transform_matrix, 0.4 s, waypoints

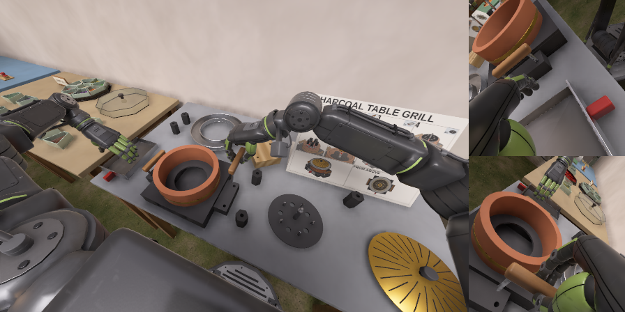R 383 144 166, -2 14 -99, 0 99 14, 13, tips 16 32 124, 24 60 125, 6 60 125, -10 43 56, -22 42 51. L 294 619 55, 2 -1 -100, -4 100 -2, 96, tips 15 30 113, 21 -124 112, 4 -124 114, -13 -125 110, -29 -119 91. Base. Head 23 48. Camera 95 34 519, 62 26 -75, 39 -92 0
right matrix: -1.000 -0.003 -0.017 0.383 -0.006 0.990 0.138 0.144 0.016 0.138 -0.990 0.166; gripper: 0.013; thumb: 0.016 0.032 0.124; index: 0.024 0.060 0.125; middle: 0.006 0.060 0.125; ring: -0.010 0.043 0.056; little: -0.022 0.042 0.051
left matrix: -0.999 -0.041 0.018 0.294 -0.041 0.999 -0.014 0.619 -0.017 -0.015 -1.000 0.055; gripper: 0.096; thumb: 0.015 0.030 0.113; index: 0.021 -0.124 0.112; middle: 0.004 -0.124 0.114; ring: -0.013 -0.125 0.110; little: -0.029 -0.119 0.091
base: 0.000 0.000 0.000
head: 0.397 0.839

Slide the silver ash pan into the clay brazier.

right matrix: -1.000 -0.004 -0.017 0.383 -0.006 0.990 0.138 0.144 0.016 0.138 -0.990 0.166; gripper: 0.000; thumb: 0.018 0.050 0.118; index: 0.022 0.051 0.122; middle: 0.006 0.053 0.122; ring: -0.011 0.043 0.056
left matrix: -0.999 -0.042 0.020 0.295 -0.042 0.999 -0.004 0.617 -0.020 -0.005 -1.000 0.023; thumb: 0.015 0.023 0.118; index: 0.021 -0.115 0.119; middle: 0.004 -0.115 0.121; ring: -0.013 -0.115 0.117; little: -0.028 -0.110 0.099
head: 0.395 0.839
